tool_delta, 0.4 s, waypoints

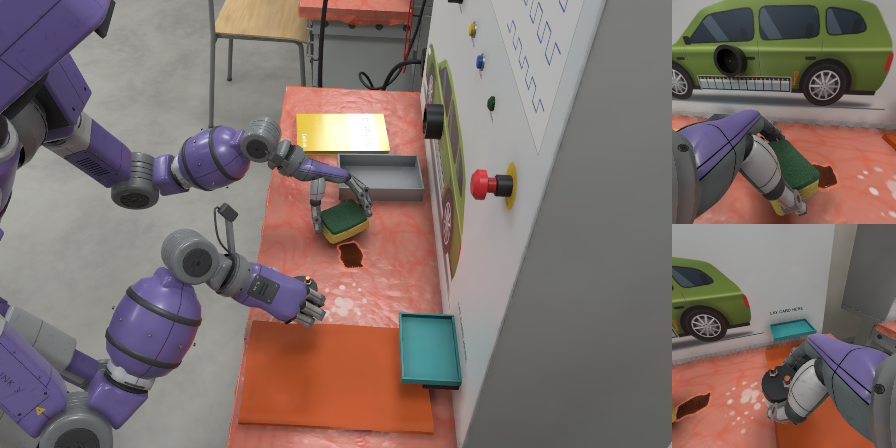R -24 841 738, 31 80 52, 86 0 -51, 46, tips 15 14 125, 21 74 126, 3 75 125, -13 68 122. L 49 904 999, 32 81 -49, -92 14 -37, 88, tips 15 6 124, 21 -97 126, 4 -98 125, -13 -94 121. Camera 1772, 3 68 74, 100 -4 0

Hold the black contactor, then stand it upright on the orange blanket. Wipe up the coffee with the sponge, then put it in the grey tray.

R466560471497500504485t504534491i499479495m501489497r500497499 L502493504501500500497t500497500i500501500m500501500r500501500
